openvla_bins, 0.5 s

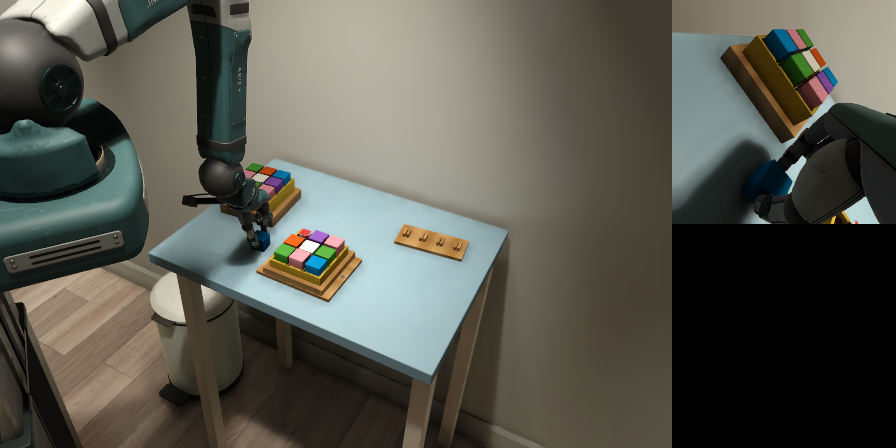R -158 22 1177, 10 82 56, 26 -56 78, 17, tips 16 24 124, 15 68 125, 7 44 69. Base. Camera 743, 2 -81 -59

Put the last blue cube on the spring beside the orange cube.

128 128 128 128 128 129 55 127 128 128 128 129 128 127 128 131 128 128 128
